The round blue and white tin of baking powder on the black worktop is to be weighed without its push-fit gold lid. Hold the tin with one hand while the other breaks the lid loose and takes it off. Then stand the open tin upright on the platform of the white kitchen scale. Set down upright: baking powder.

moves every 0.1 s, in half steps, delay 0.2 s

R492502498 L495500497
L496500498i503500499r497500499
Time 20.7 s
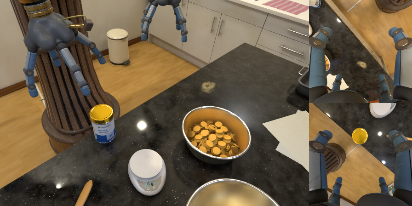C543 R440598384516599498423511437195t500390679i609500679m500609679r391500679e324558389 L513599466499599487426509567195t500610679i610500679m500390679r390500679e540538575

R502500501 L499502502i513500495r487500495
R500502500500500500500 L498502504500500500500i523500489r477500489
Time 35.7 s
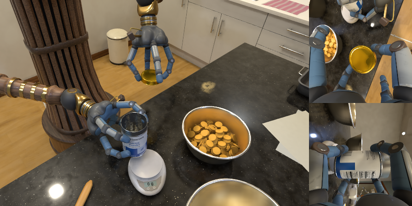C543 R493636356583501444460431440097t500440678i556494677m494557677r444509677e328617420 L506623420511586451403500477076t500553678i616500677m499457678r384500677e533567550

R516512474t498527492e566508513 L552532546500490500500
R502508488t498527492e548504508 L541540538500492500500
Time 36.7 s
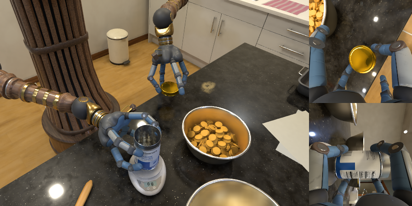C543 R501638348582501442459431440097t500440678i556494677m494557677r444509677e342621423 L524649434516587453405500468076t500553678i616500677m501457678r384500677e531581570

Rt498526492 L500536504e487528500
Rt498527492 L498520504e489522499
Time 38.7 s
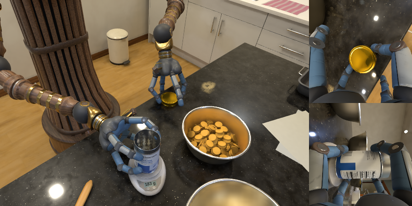C543 R501643348582501442459431440097t500441677i557494677m495557677r445510677e345627430 L525664435516586453405500468076t500553678i616500677m500457678r384500677e527590571

Rt498526492
Rt498526492
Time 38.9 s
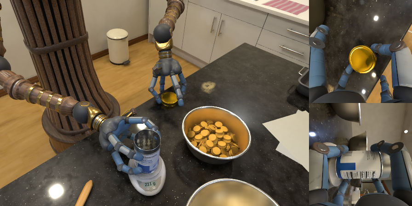C543 R501643348582501442459431440097t500441677i557494677m495557677r445510677e345627430 L525664435516587453405500468076t500553678i616500677m500457678r384500677e527590571

Rt498526492
Rt498526492
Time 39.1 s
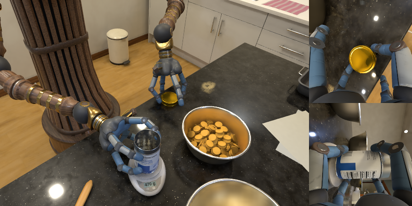C543 R501644347582501442459431440097t500441677i557494677m496558677r445511677e345627430 L525664435516586453405500468076t500553678i616500677m500457678r384500677e527590572

Rt498526492 L497498501
Rt498526492
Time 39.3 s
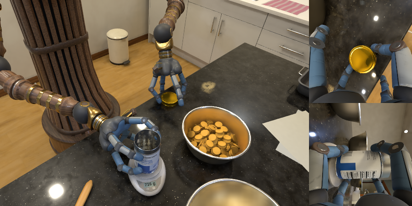C543 R501644347582501442459431440097t500441677i557494677m496557677r445511677e345627430 L525664435516586453405500468076t500553678i616500677m500457678r384500677e527590572

Rt498525492
Rt498525492
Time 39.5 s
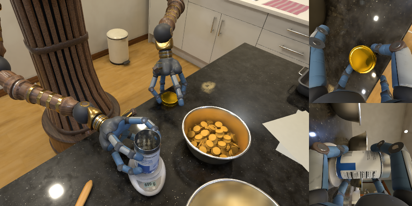C543 R501643347582501442459431440097t500441677i557494677m496557677r445511677e345627430 L525663435516586452405500468076t500553678i616500677m500457678r384500677e527590572

Rt499521494i473517491m522474491r534479487 L497502501t500464485m500550469
R495500502t499508498i490505498m504490498r512490497 Lt500486496m500522492
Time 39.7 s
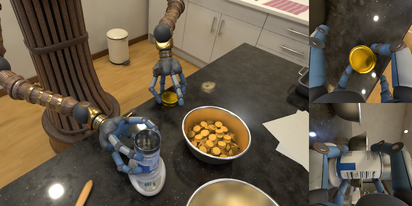C543 R501643347582501442459431440097t500441677i557494677m496557677r445511677e345627430 L525663435516586453405500468076t500553678i616500677m500457678r384500677e527589572

R496498503t500499500i501500500m500501500r499500500 Lt500501500m500500501
R497494501t500499500m500501500 L494504499t500501500m500499500
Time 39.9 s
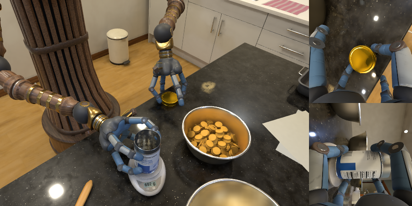C543 R501643347582501442459431440097t500441677i557494677m496557677r445511677e345627430 L525663435516586452405500468076t500553678i616500677m500457678r384500677e527589572

R496492500499500502500 L494506499t500499500m500501500
R496488500i501502500m502500500r501499500 L494504499t500499500m500500499
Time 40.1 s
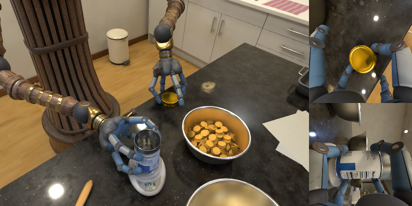C543 R501643348582501442459431440100t500439677i558492677m494559677r443512677e345627430 L526663435516586452405500468080t500555678i616500677m500456679r384500677e527590572

R496484500499500502500t500497500i504502500m502503500r498499500 L494502499t500502500m499498500
R496482503498500504500t500490501i512505501m504512501r487495501 L496496500t500510500i512500494m499486500r488500493
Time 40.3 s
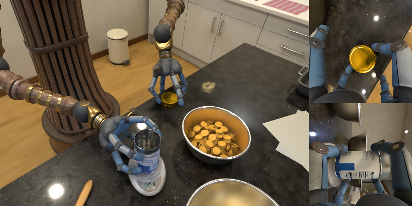C543 R501643347582502442459431440102t500438678i559492677m494559677r442512677e345626429 L525664435517586452405500468081t500556678i616500677m501455679r384500677e527590572

R496484503496500503500t500482501i519506501m506520501r478491501 L495488502t500518500i517500491m499476499r483500491
R494486503t500482501i518505501m506524500r478491501 L495476502t500513500i517500490m500480499r477500485
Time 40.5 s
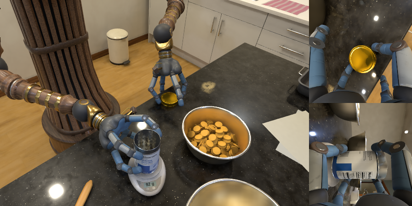C543 R501641347581502442460430441105t500436678i561494677m495561678r441511677e344625428 L525664435516586453405500468084t500557678i616500677m500454679r384500677e527590571

R490488506t500491500m502512500r488494500 L495466504t500504500i516500489m500491500r483500488
R484488509m500503500r496497500 L494456511t500496501i513500490m500500501r488500490
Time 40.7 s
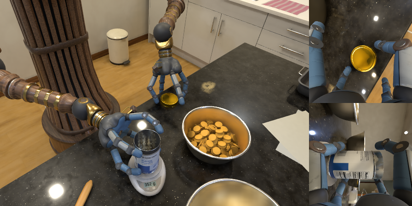C543 R501639347581502442460429442130t500424679i573498679m499574679r427505679e343623426 L525662435516586452405500468111t500569678i629500670m500439679r371500670e528589572

R475492514 L492446516t500495501i510500492r493500494
R464492524e489494492 L487438525t500495500r495500496
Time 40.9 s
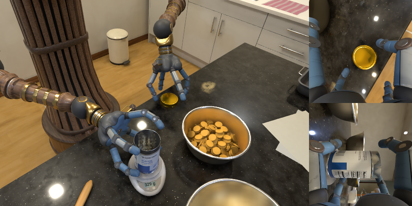C543 R500638348581502442460429442145t500419679i580500679m500583678r419501679e342623425 L525658436516586452405500468118t500570678i638500664m500433678r360500663e529587572

R454490530e476494494 L486434531i503500497
R442488537 L483436536
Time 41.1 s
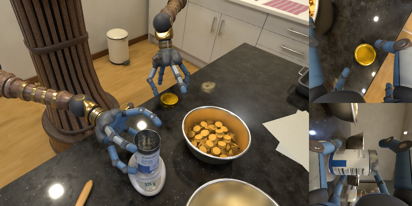C543 R497637350581502442460429442143t500419679i580500679m500582679r419501679e340623425 L524651438517586452405500468112t500567679i644500659m500435679r356500659e530584574

R434486542 L483440541
R427486547e449500507 L482450542
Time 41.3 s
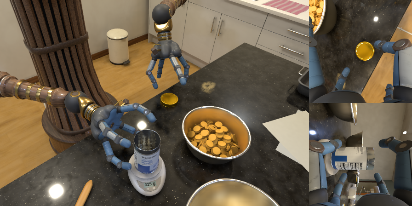C543 R492636354581502442460429442143t500419679i580500679m500581679r419501679e334623425 L523644442517586452405500468110t500565679i645500658m500435679r354500657e531581576

R425484551e444496507 L484458539
R426484549 L486470531
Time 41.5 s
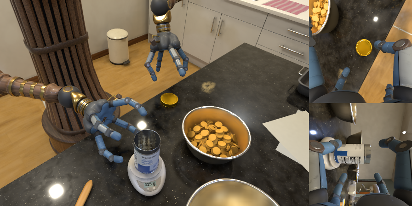C543 R485634359581502442460429442143t500419679i580500679m500581679r419501679e326624428 L521637446517586452405500468110t500565679i645500658m500435679r354500657e533578580

R433486546 L488480523
R446490533 L492490511
